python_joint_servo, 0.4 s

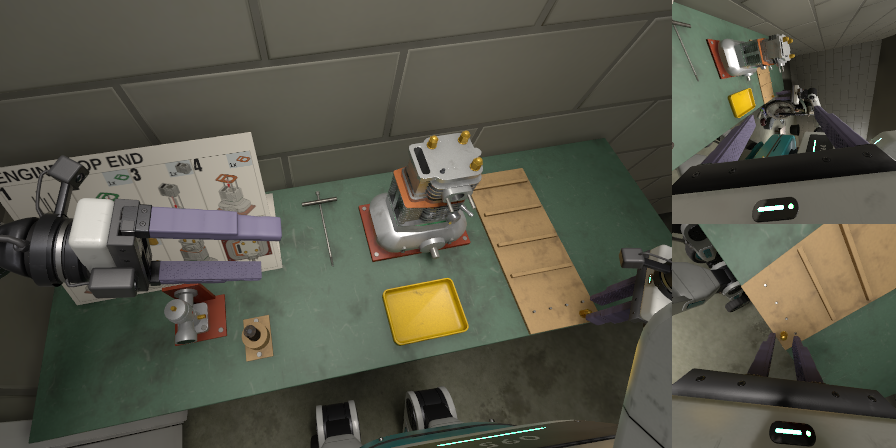R joints 111 99 -124 133 -101 83 -17, 276 -393 52, -1 0 -100, 79 -61 -1, 32. L joints 106 87 -97 112 -21 70 -162, 360 201 335, 0 -94 -34, 1 -34 94, 110. Torso joints 329. Base. Camera 204 136 708, 44 -7 -90, -14 -99 1
right.servo_j([1.937, 1.725, -2.159, 2.317, -1.761, 1.450, -0.295])
right.gripper.move(0.032)
left.servo_j([1.841, 1.527, -1.687, 1.957, -0.361, 1.221, -2.834])
left.gripper.move(0.110)
torso.move(0.329)
base.move(0.000, 0.000, 0.000)

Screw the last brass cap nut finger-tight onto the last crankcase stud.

right.servo_j([1.893, 1.708, -2.196, 2.303, -1.806, 1.381, -0.299])
